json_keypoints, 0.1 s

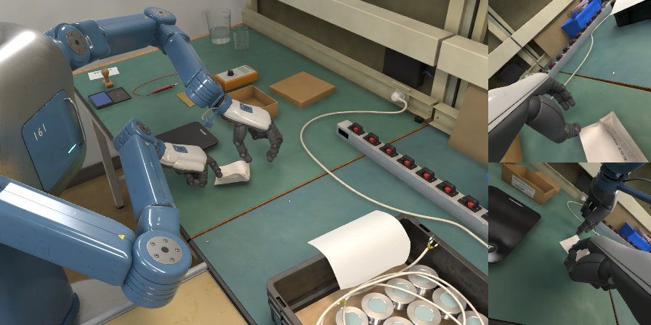R 391 247 7, 5 5 -100, 81 58 7, 0, tips 46 111 134, 40 155 173, 7 57 91, -14 54 84, -31 53 77. L 564 384 43, 9 3 -100, -96 -26 -10, 45, tips 21 -33 177, 33 -100 178, 9 -100 178, -14 -57 94, -30 -55 85. Camera 832 -774 921, -21 77 -60, 97 22 -6
{"right": {"points": [384.6, 241.1, 127.0, 382.8, 241.0, 6.6, 399.0, 252.6, 8.0], "thumb": [46.0, 111.0, 133.9], "index": [40.4, 154.7, 173.0], "middle": [7.4, 57.5, 90.7], "ring": [-14.3, 53.7, 83.6], "little": [-31.3, 53.2, 77.5]}, "left": {"points": [553.1, 380.5, 162.9, 533.0, 375.0, 40.3, 595.5, 392.1, 46.6], "thumb": [21.3, -33.3, 176.9], "index": [33.5, -99.5, 177.9], "middle": [9.5, -100.0, 178.0], "ring": [-14.0, -57.3, 93.6], "little": [-30.4, -55.3, 84.7]}}

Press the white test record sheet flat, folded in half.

{"right": {"points": [385.9, 242.2, 123.9, 382.4, 240.0, 3.5, 398.7, 251.6, 4.5], "thumb": [46.6, 111.0, 134.6], "index": [40.6, 152.2, 174.0], "middle": [7.4, 57.0, 91.0], "ring": [-14.4, 53.8, 83.6], "little": [-31.0, 53.2, 77.3]}, "left": {"points": [552.8, 382.5, 147.0, 532.5, 376.8, 24.4, 595.2, 394.1, 30.7], "thumb": [21.4, -33.1, 176.3], "index": [33.3, -99.5, 177.9], "middle": [9.5, -99.8, 178.0], "ring": [-14.5, -56.6, 92.9], "little": [-30.0, -55.4, 84.8]}}
